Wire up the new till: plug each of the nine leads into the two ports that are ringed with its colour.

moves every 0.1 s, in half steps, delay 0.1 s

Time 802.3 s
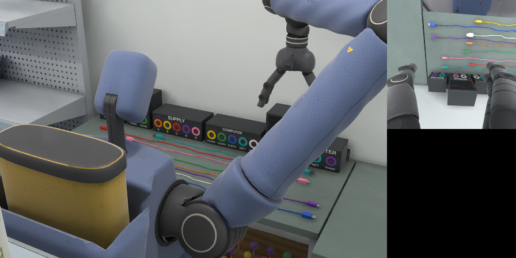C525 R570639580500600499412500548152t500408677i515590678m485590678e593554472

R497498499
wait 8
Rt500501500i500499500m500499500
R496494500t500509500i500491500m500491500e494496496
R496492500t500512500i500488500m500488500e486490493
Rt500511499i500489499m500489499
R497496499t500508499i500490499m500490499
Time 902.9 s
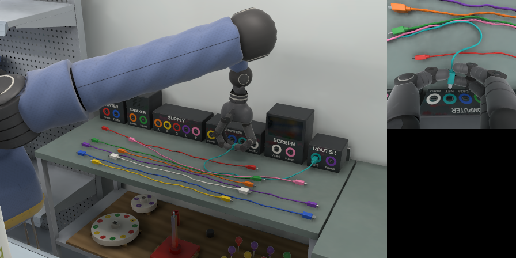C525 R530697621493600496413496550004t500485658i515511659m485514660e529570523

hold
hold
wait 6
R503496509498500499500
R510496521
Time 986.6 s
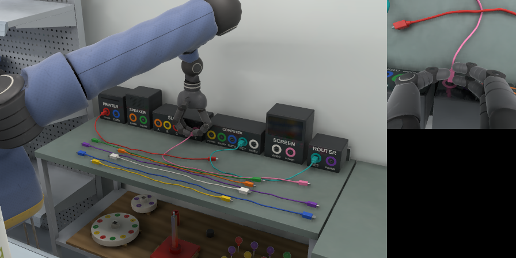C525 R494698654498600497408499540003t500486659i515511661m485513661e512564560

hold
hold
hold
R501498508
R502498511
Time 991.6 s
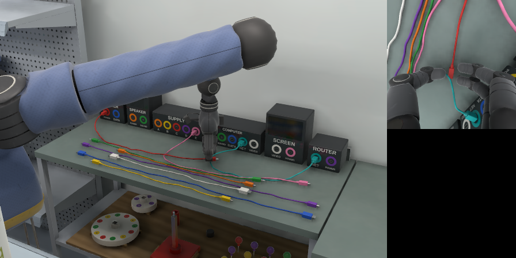C525 R509704622500600500506500600022t500477659i515522660m485522660e530575525

R497510500
hold
hold
hold
Rt500504500i500495500m500495500
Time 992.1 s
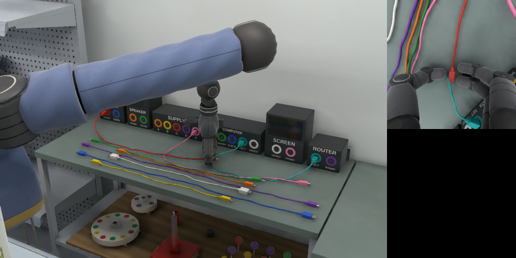C525 R509707622500600500506500600022t500477658i515522660m485522660e530577525

hold
Ri500495500m500495500
Rt500503500i500495500m500501500
Ri500495500
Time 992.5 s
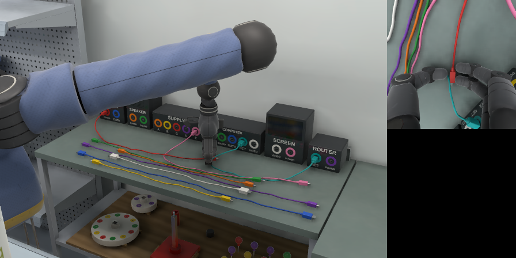C525 R509707622500600500506500600015t500480658i515517660m485518660e530577525

Rt500503500i500495500
Rt500503501i500495500
Rt500504501i500495500
Rt500504500i500501500m500499500
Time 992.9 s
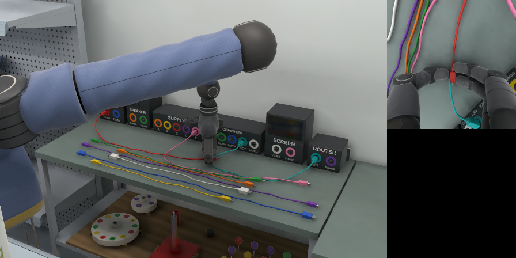C525 R509707622500600500506500600010t500483658i515511660m485520660e530577525

Rt500504500i500502500
Rt500503498i500496498m500496498
Rt500511493i500488494m500488495
Rt500518486i500481489m500482490
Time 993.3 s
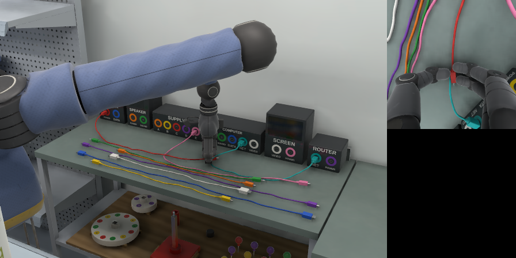C525 R509707622500600500506500600007t500486658i515511660m485520661e530577525

Rt500520485i500480488m500481489
Rt500521485m500482490
hold
Ri500479487
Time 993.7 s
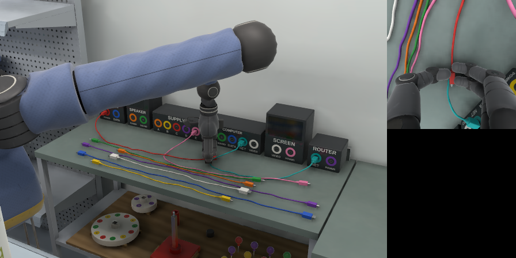C525 R509707622500600500506500600003t500487658i515509660m485516658e530577525

Rt500521485m500483491
hold
hold
R498496499
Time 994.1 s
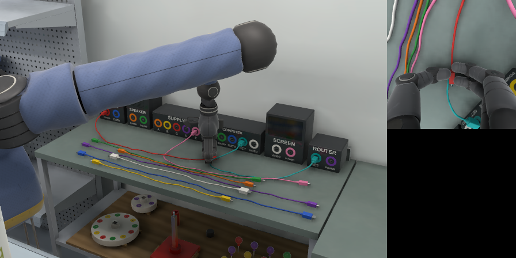C525 R509707622500600500506500600002t500487658i515509661m485516658e530577525

hold
R493490500
R484482501e498490503
R477472501
R472466502
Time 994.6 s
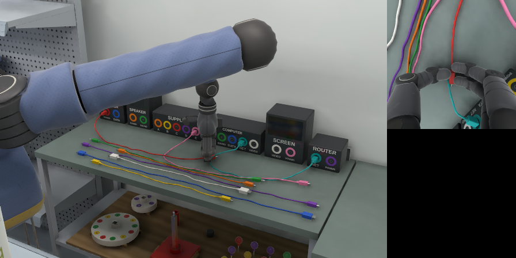C525 R507705622500600500506500600002t500487658i515509661m485516658e530576525

R474464502
R483466500
R493474500
R497486500
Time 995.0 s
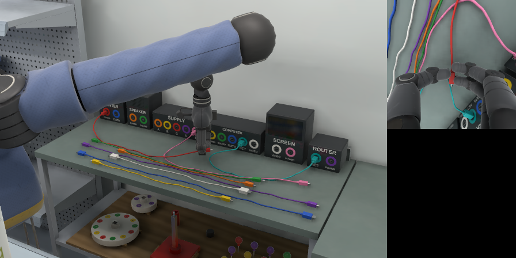C525 R503698622501600500506500600002t500487658i515509661m485516658e529572525

hold
hold
hold
hold
R484482513500488500500
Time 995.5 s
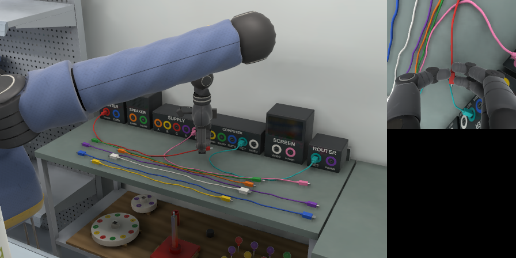C525 R503698623500600500506500600002t500487658i515509661m485516658e529572525

R470468525500474503500e487480525
R462464534500466503500
R461470531499464502500
R462476530499464502500
